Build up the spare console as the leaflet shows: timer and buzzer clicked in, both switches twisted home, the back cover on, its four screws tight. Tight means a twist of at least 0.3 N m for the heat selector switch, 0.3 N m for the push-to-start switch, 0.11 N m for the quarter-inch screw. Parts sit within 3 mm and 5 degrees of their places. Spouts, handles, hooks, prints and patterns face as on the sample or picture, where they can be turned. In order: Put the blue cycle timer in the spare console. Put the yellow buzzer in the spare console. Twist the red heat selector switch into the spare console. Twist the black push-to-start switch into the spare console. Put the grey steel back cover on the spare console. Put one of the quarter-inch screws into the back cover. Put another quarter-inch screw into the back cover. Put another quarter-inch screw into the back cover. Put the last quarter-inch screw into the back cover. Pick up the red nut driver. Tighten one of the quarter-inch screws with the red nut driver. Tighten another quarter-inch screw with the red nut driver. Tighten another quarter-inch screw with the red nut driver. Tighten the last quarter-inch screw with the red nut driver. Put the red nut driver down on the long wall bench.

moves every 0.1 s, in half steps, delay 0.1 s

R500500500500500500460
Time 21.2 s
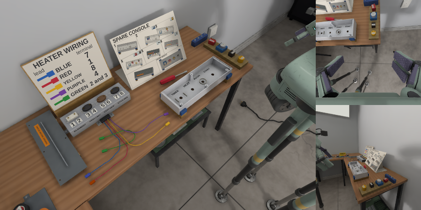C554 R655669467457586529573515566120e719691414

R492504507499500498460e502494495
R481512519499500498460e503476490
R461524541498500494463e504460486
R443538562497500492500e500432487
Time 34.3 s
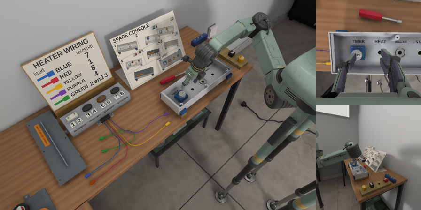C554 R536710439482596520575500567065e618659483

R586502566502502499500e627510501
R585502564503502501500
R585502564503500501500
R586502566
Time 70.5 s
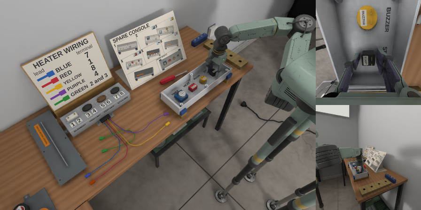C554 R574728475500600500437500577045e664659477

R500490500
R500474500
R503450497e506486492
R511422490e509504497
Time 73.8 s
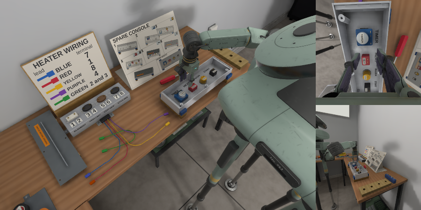C554 R530710441500600501437499578045e622657448

B506543500
B505541499
B505539499
B505536500
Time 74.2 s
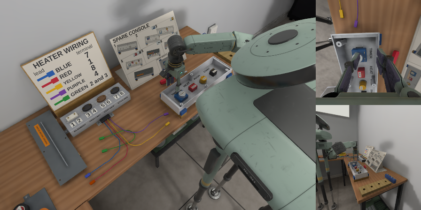C554 R513710434500600501437499578045e605657441

B505533500
B505531500
B504527500
B503524500
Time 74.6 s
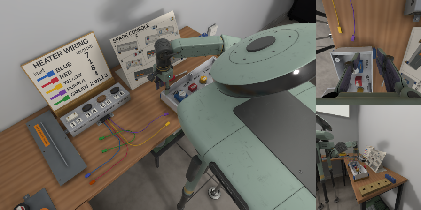C554 R500710428500600501437499578045e592657436

B502519500
B502515500
B502512500
B501508500
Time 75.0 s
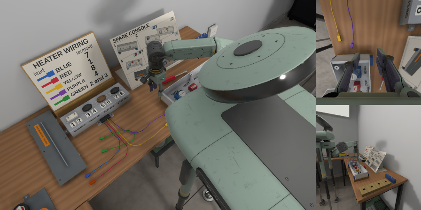C554 R493710425500600501437499578045e583657432

hold
hold
hold
hold
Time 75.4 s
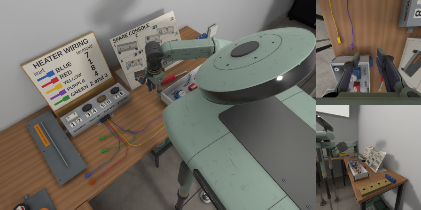C554 R492710425499600501437499578045e582657431

hold
hold
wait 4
R483500493501506502500
R463500483502514506500
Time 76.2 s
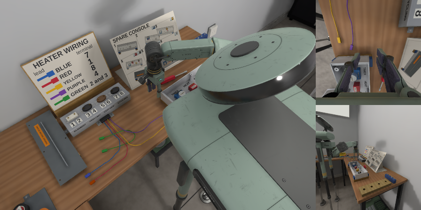C554 R491710425499600501437499578045e582657431

R437498469503522509500e450492526
R414498458503530514500e425506540
R402498455501536515500e408518546
R402498455501536515500e404502535
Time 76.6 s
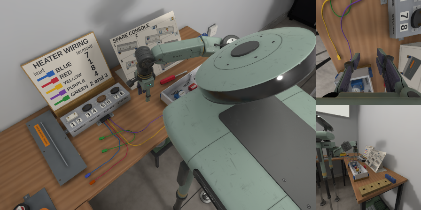C554 R476709418492600503453493588045e571655437

R402498453499536515500e399498526
R401498451498536513500e393500522
R402498453498536511500e388512519
R402498455497534510500e388510511
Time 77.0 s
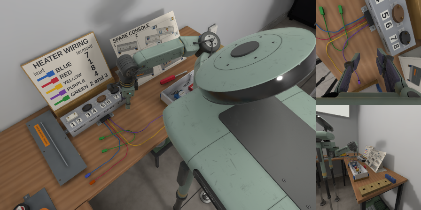C554 R455709408484599506479491597045e549656443

R402500453494536508500e389496498
R402500453494536508500e391500491
R402500453494536506500e385514486
R402502453493536504500e390506476
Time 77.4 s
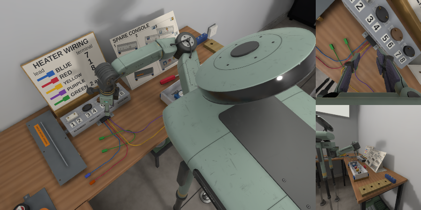C554 R434709398481598507505494600045e524656443

R402500453492536503500e395494464
R404500455492534501500
R402502453491536499500
R404502455492536496500
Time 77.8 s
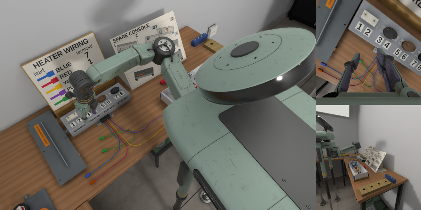C554 R413709388483598506531500595045e500657436

R404502453492536494500
R404502455492534494500
R404504455493534492500
R402504455492536490500
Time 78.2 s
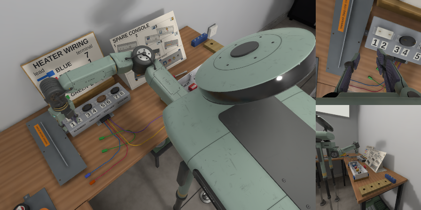C554 R393710378489599504554503584045e480657422

R405504456494536489500
R411504461494534489500
R435502470496524493500
R463502483499514496500
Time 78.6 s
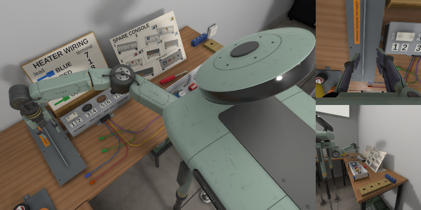C554 R373710368499600500574500567045e460661400

R484500497
hold
hold
R500498500
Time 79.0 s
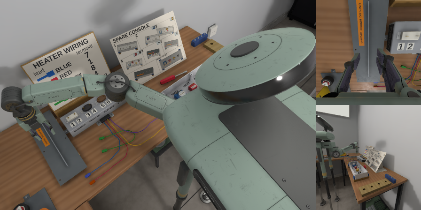C554 R370711367500600500576500565045e456663392

hold
hold
hold
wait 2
R502516499500500500475
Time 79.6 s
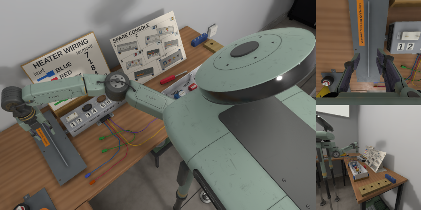C554 R370710367500600500576500565045e456663392

R504536499
R502564499
R502580499
R502578499
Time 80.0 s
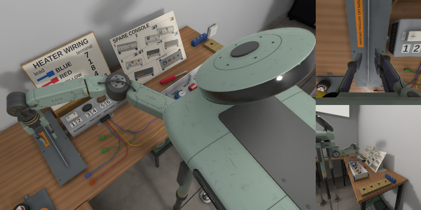C554 R371720367500600500576500565030e456666394

R502560499
R500532500
R500514500
hold
